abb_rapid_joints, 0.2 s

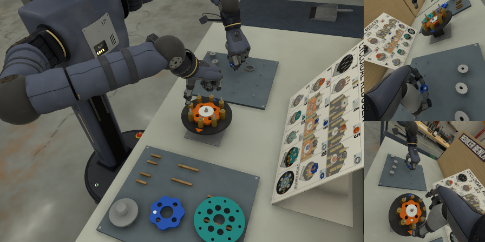R joints 111 37 -103 98 116 -52 -12, 524 -47 168, -4 2 -100, 38 93 0, 62, tips 15 -5 124, 15 101 125, 6 44 74, -10 40 66, -22 39 60. L joints 73 75 -79 116 88 -50 -7, 483 266 32, 1 0 -100, -69 72 0, 10, tips 18 -29 107, 18 -63 109, 6 -44 66, -10 -41 59, -21 -40 53. Torso joints 642. Base. Camera 830 -571 707, -41 55 -73, 85 51 -9
T_ROB_R: MoveAbsJ [110.7,37.0,-102.6,97.6,116.2,-52.2,-12.0], vmax, fine, tool0;
T_ROB_R: g_MoveTo 62.3;
T_ROB_R: Set_thumb [14.5,-5.2,123.9];
T_ROB_R: Set_index [15.1,100.7,124.9];
T_ROB_R: Set_middle [6.3,43.5,74.3];
T_ROB_R: Set_ring [-10.0,40.5,65.8];
T_ROB_R: Set_little [-21.5,38.9,59.6];
T_ROB_L: MoveAbsJ [73.1,74.5,-79.1,115.6,87.5,-50.0,-6.9], vmax, fine, tool0;
T_ROB_L: g_MoveTo 9.7;
T_ROB_L: Set_thumb [17.6,-29.0,106.9];
T_ROB_L: Set_index [17.9,-63.1,108.6];
T_ROB_L: Set_middle [6.4,-44.2,65.6];
T_ROB_L: Set_ring [-9.6,-40.7,58.7];
T_ROB_L: Set_little [-21.4,-40.4,53.0];
Set_torso [642.0];
Set_base [0.0,0.0,0.0];

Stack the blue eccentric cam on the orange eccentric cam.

T_ROB_R: MoveAbsJ [114.4,42.6,-106.4,100.5,113.2,-51.4,-5.4], vmax, fine, tool0;
T_ROB_R: g_MoveTo 68.5;
T_ROB_R: Set_thumb [15.5,-9.9,124.2];
T_ROB_R: Set_index [14.9,103.5,124.0];
T_ROB_R: Set_middle [6.3,43.5,74.4];
T_ROB_R: Set_ring [-10.1,40.6,65.8];
T_ROB_R: Set_little [-21.3,38.9,59.7];
T_ROB_L: MoveAbsJ [75.5,70.6,-77.5,112.9,95.3,-55.1,-17.1], vmax, fine, tool0;
T_ROB_L: g_MoveTo 0.0;
T_ROB_L: Set_thumb [17.1,-30.8,105.5];
T_ROB_L: Set_index [18.7,-57.6,106.2];
T_ROB_L: Set_middle [6.4,-44.1,65.6];
T_ROB_L: Set_ring [-10.2,-41.4,58.2];
T_ROB_L: Set_little [-21.2,-40.7,52.9];
Set_torso [641.1];
Set_base [0.1,0.0,0.0];
